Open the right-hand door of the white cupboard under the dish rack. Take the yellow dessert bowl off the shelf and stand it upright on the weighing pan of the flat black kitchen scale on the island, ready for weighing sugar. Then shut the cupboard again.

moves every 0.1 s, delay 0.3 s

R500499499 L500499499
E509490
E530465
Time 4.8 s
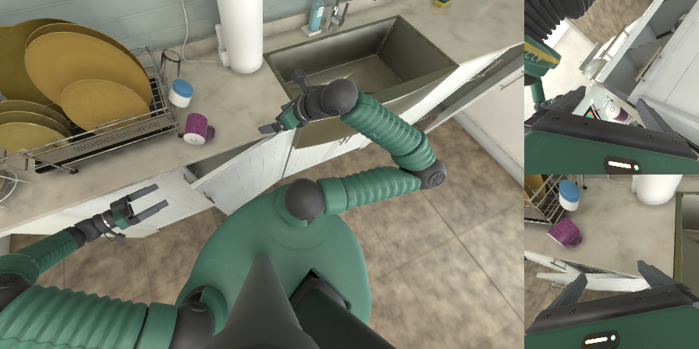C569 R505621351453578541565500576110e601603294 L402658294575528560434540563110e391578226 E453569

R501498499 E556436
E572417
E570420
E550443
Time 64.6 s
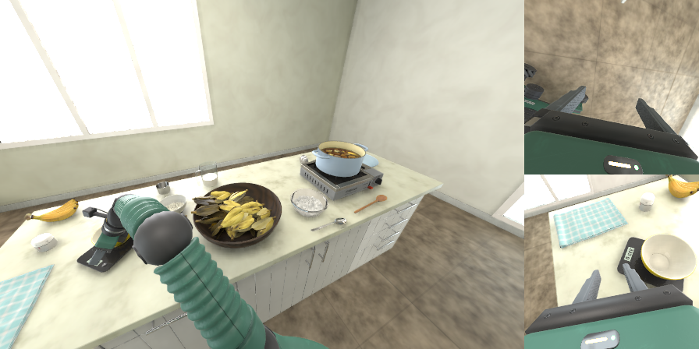C531 R353637341439579490473491596060e453561300 L477722106466593487413464466110e522584121 E414531

hold
hold
R501499500
hold
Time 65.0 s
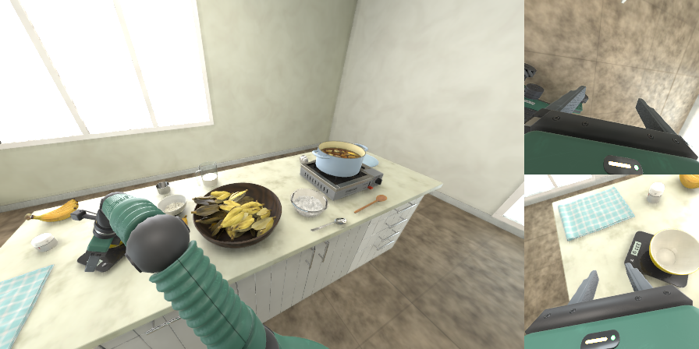C531 R355636337444582490472493596060e453560298 L477722106466593487413464466110e522584121 E414531

E505502
E523507
R501499501 E552514
E584523
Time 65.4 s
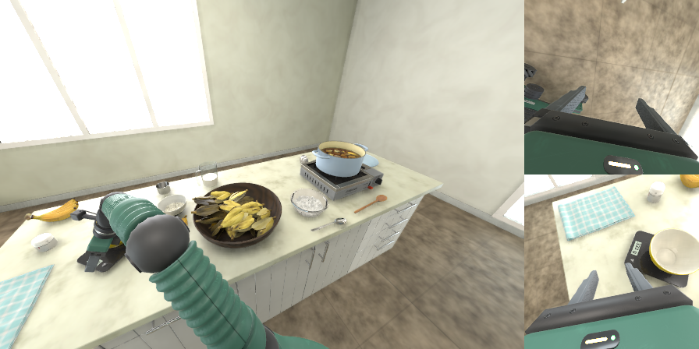C532 R355636338444582490472493596060e453560298 L476722106466593488413464467110e522584121 E414532

E613531
E635537
E648540
E651541
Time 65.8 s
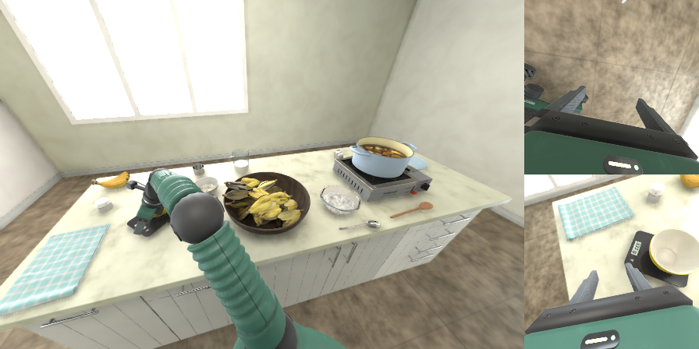C537 R396634377444582507503493600060e478558309 L440720119464593498407464495110e488582119 E432536

E643539
E626535
E601528
E568519
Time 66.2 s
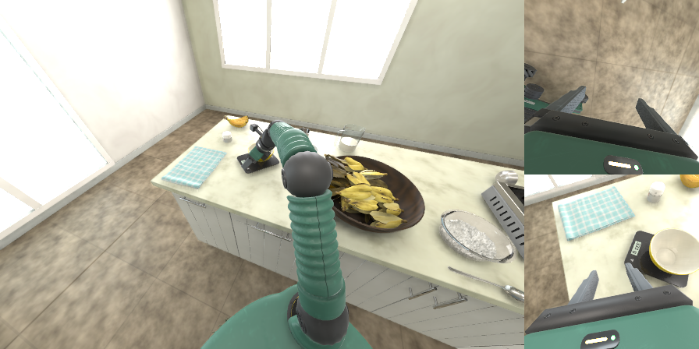C547 R508630410460582540563493577060e531555307 L386716178471593521423464553110e424578149 E470547

hold
hold
hold
hold
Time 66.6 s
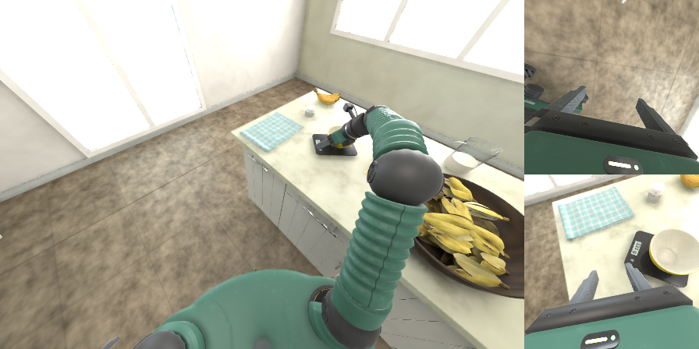C552 R571628396477582552586493550060e556553291 L375715223480593530447464576110e401576182 E490552

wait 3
B500501501
B500505505
B501511511
B501517518
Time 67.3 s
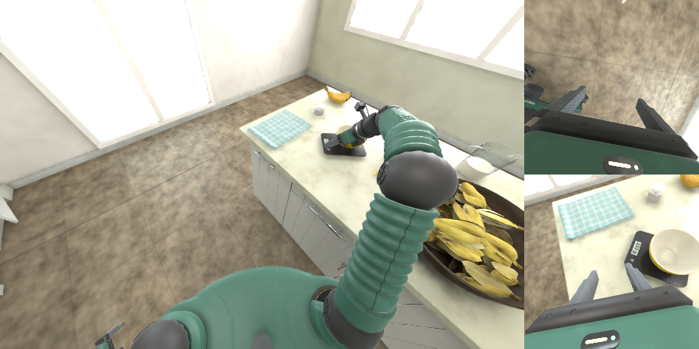C553 R574628395477582552587493549060e557553291 L375714225480593530448464577110e400576183 E491553

B501523524
B501528530
B501533536
B500538541
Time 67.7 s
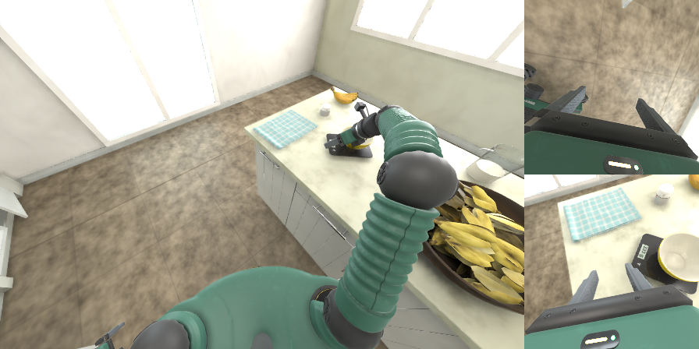C553 R573628395477582552587493549060e553552290 L374714224480593530448464577110e397576182 E491553

B500543546
B500548551
B501553556
B500556560
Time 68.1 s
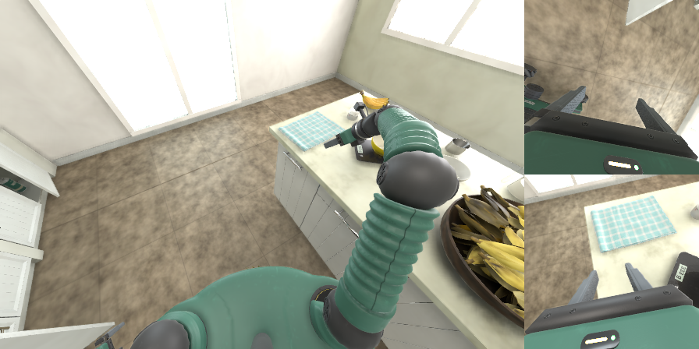C553 R573628395477582552587493549060e552552291 L374714224480593530448464577110e396577181 E491553

B500559564
B500563567
B500565570
B499567572
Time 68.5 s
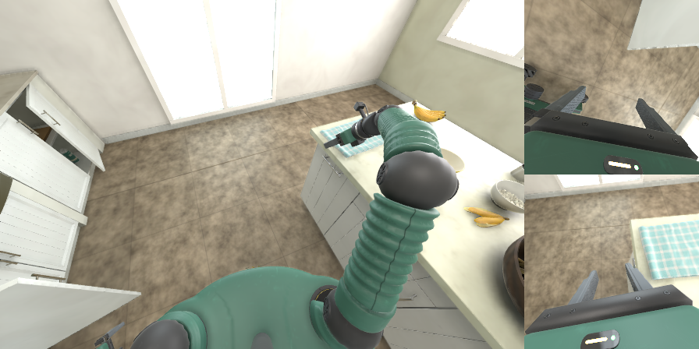C553 R573628394477582552587493549060e551552291 L374714224480593530448464577110e396577179 E491553

B499569574
B499571576
B499571577
B499572577
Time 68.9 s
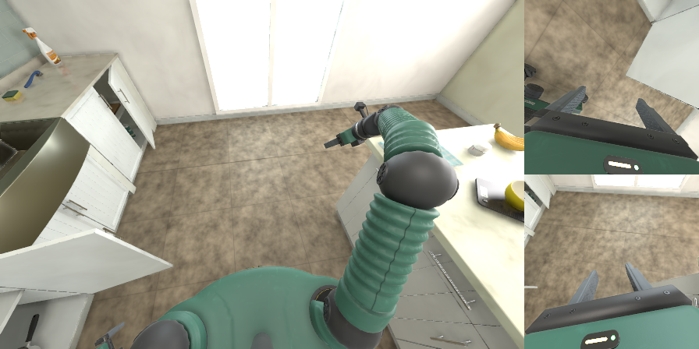C553 R573628394477582552587493549060e551552291 L374714224480593530448464577110e396576179 E491553

B499571576
B499570575
B499569574
B499568573
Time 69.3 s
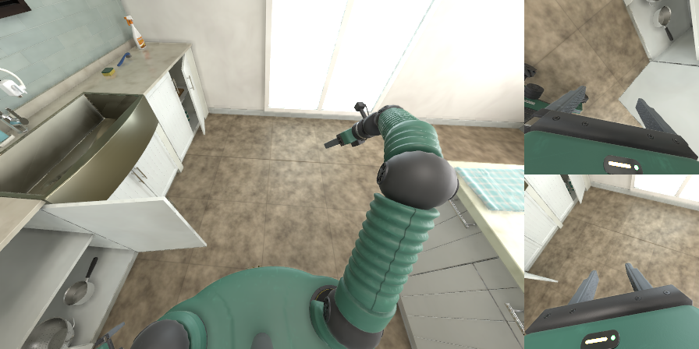C553 R573628395477582552587493549060e551553291 L375714224480593530448464577110e397576179 E491553

B499566571
B499563567
B500560564
B500556561
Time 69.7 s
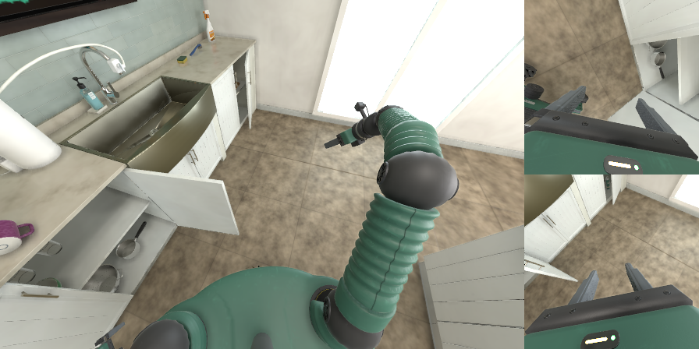C553 R574628395478582552587493549060e552553291 L375714224480593530448464577110e398576180 E491553

B500552556
B500548552
B501544547
B501539542
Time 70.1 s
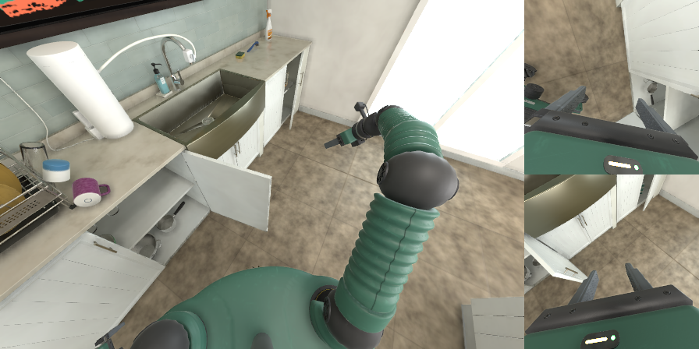C553 R574628395478582552587493549060e554553291 L376715224481593530448464577110e399576181 E491553

B501534537
B501529531
B501523524
B500517518
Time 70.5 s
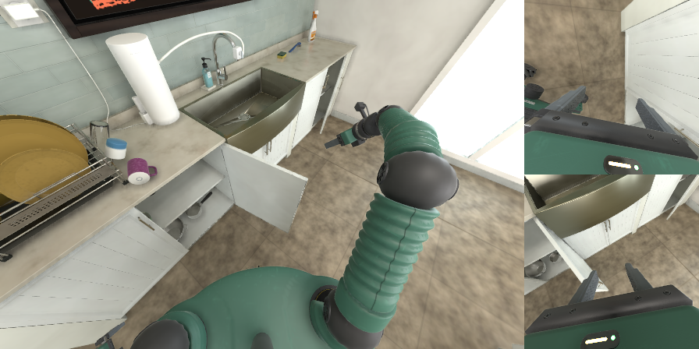C553 R574628395478582552587493549060e556553291 L376715225480593530448464577110e400576182 E491553

B500511513
B500506507
hold
hold
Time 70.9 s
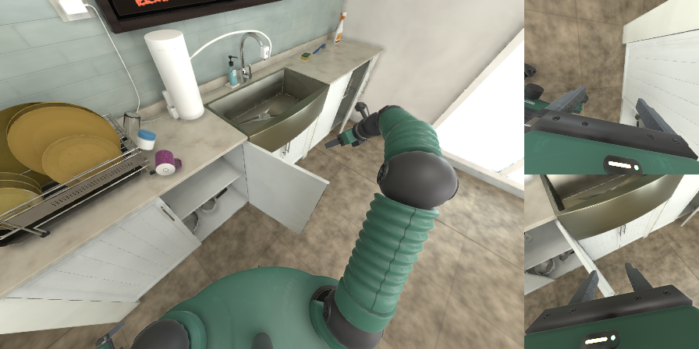C553 R575628395478582552587493549060e559553291 L376715225480593530448464577110e401576183 E491553

hold
hold
hold
R505511502500496500540
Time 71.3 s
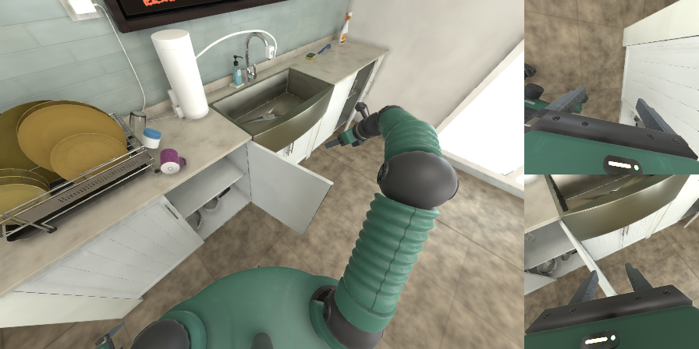C553 R574628395477582552587493549060e558553291 L375714225480593530448464577110e400576183 E491553

R512526506499492501540
R517538510499489501540
R519543511499488501533
R521546511500487501500
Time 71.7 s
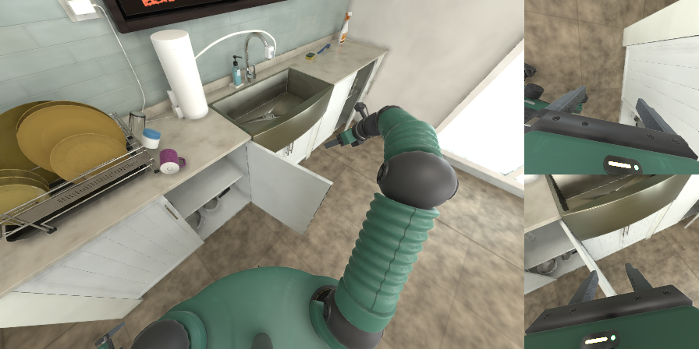C553 R575631396476583551585493552069e561556295 L375715225480593530448464577110e400576184 E491553

R520547511500487501500
R518549509500487501500
R514551506500488501500
R508552502500491501500
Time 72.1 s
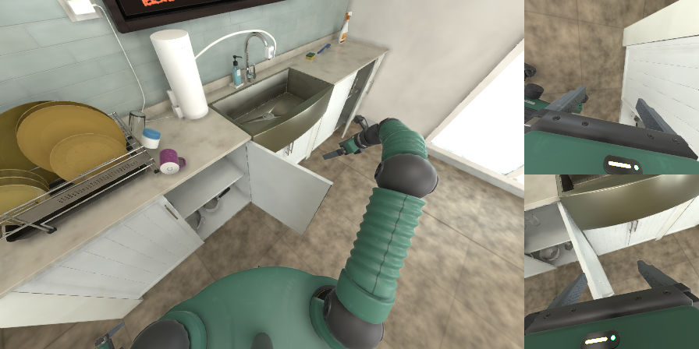C553 R584653401464583543572496569110e572574306 L375714225480593530448464577110e400576183 E491553

R501549498500494500500
R496541492500496500500
R491532487
R488521485
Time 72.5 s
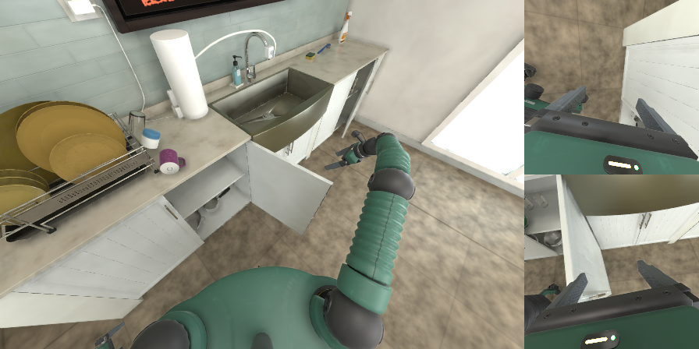C553 R587673402458583537562497578110e579594313 L375714224480593530448464577110e399576183 E491553

R486512483500499500500
R484506481500498500500
R481504479499497500500
R477502476498496501500
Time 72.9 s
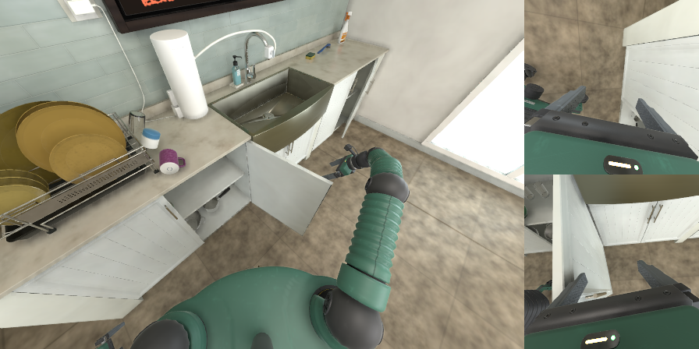C553 R583686398457583536560497580109e579593312 L375714225480593530448464577110e399576183 E491553

R471502473497495502500
R464502469497494502500
R458503467497494502500
R455503466497495502500
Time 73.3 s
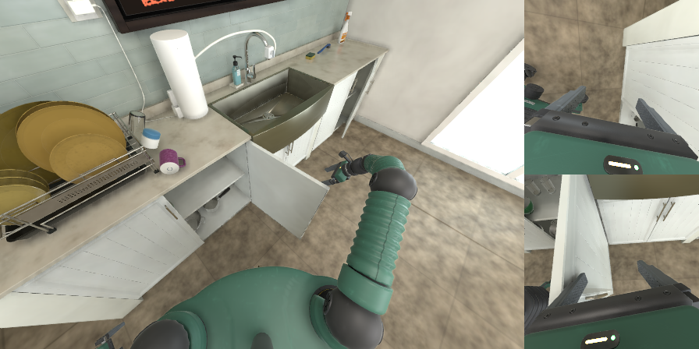C553 R574688388454583532556499583109e577584310 L375714225480593530448464577110e399576183 E491553

R453503468497495502500
R452503470497496501500
R450504472496497501500
R449504474496497502500
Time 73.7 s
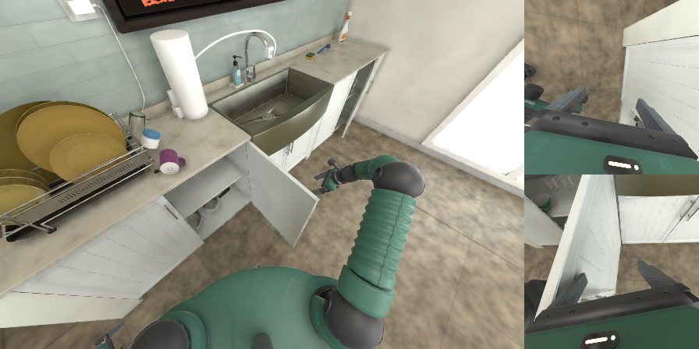C553 R557690375450583525550504587109e573576307 L375714225480593530448464577110e400576183 E491553

R449504477496498502500
R449504480497499501500
R448503482497499501500
R447503484497499502500
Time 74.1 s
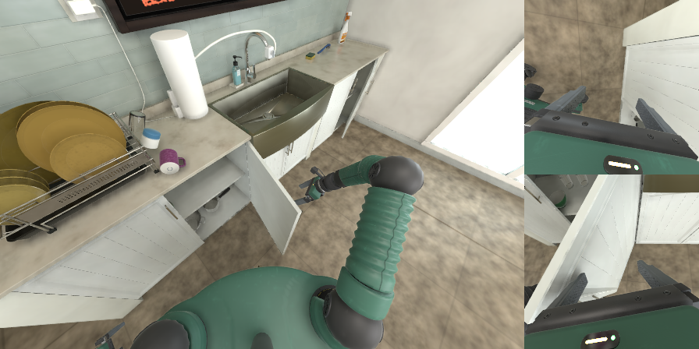C553 R535692363447583519545509589109e567571307 L375714225480593530448464577110e400576183 E491553

R446503487497500502500
R446504490497501501500
R446504492497501501500
R445503494497502501500
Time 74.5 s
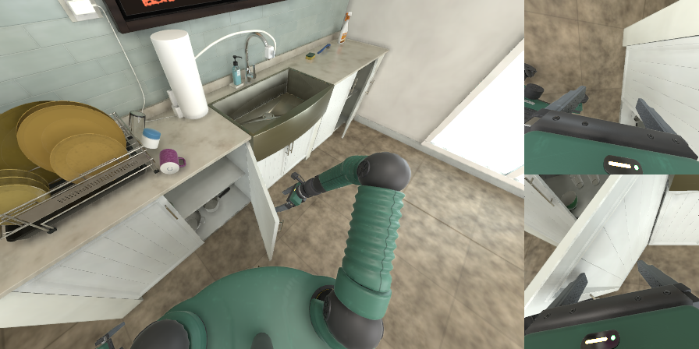C553 R513695356445583514544514589109e559571309 L375714225480593530448464577110e400576183 E491553

R445503497497503501500
R445501500497503501500
R446501502497503501500
R446500504497504502500
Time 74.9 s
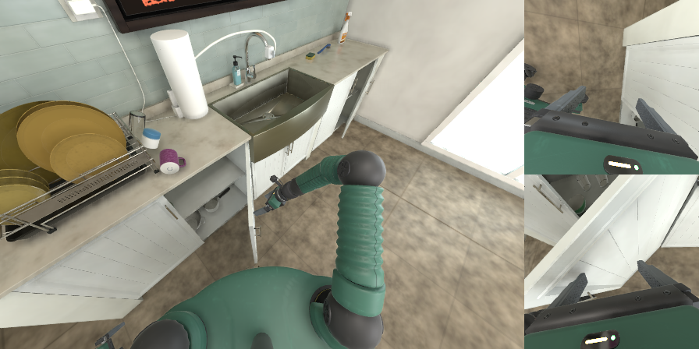C553 R489697353445583512546519587110e547574312 L375714225480593530448464577110e400576183 E491553

R446500506497504502500
R447500510497504502500
R447500513498505502500
R447500516498507504500
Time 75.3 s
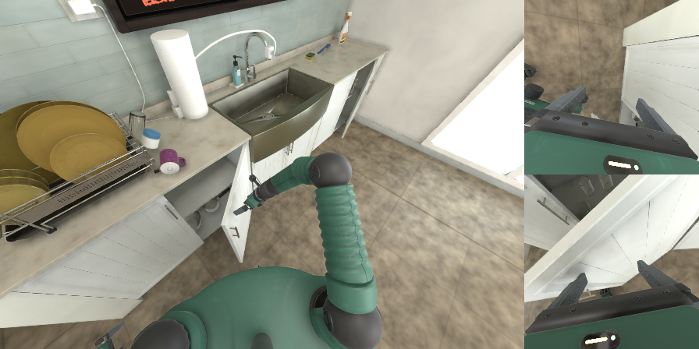C553 R466698354444582510550524583109e530578313 L375715225480593530448464577110e400576183 E491553

R449501517498508506500
R454501519499509507500
R460501520500509507500
R465500519500508508500
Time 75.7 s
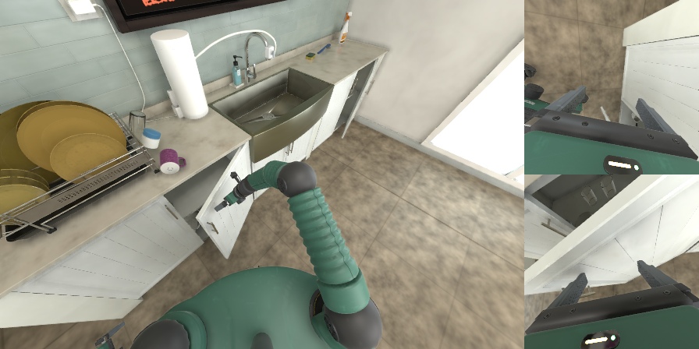C553 R442699360441580511555530578109e514587312 L375715225480593530448464577110e400576183 E491553

R469500518500508508500
R474501518501508507500
R477501517501507506500
R480500516500506506500
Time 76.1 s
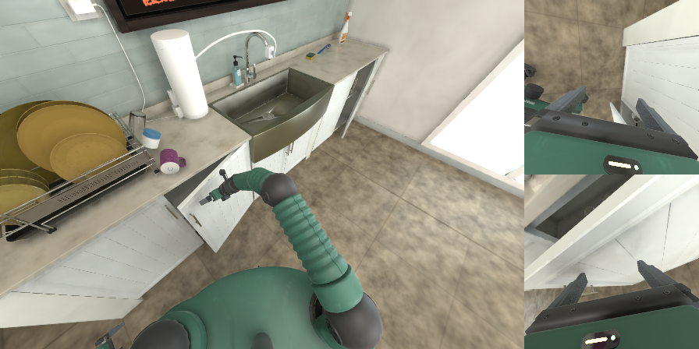C553 R425700368435574516561537570110e507598312 L375715225480593530448464577110e401576183 E491553

R482500515501506506500
R485500514501506505500
R486499513501505505500
R488499512501504504500
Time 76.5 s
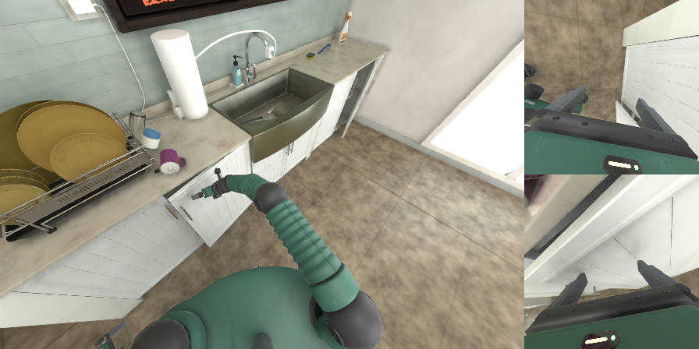C553 R415701374431569522564543564110e503608311 L376715225480593530448464577110e401576183 E491553

R491499510500504503500
R495499506
R499498502501501501500
hold
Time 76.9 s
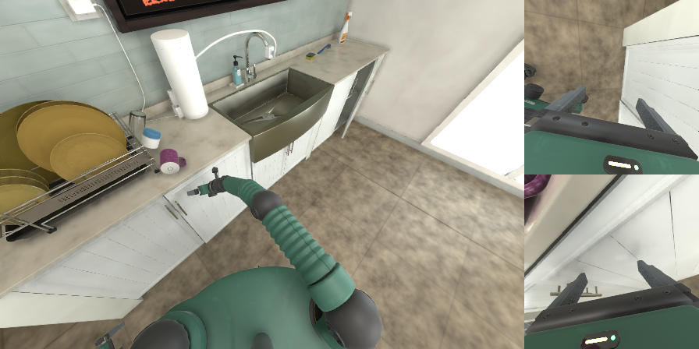C553 R408702379429565527565546560110e500617310 L376715225480593530448464577110e401576183 E491553

R502498499
hold
hold
hold
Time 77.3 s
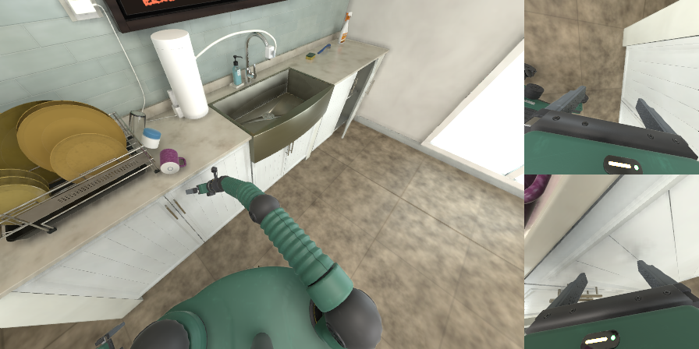C553 R407702380429564529566547559110e500618310 L376715225480593530448464577110e401576183 E491553

hold
R502498499
R503499499
hold
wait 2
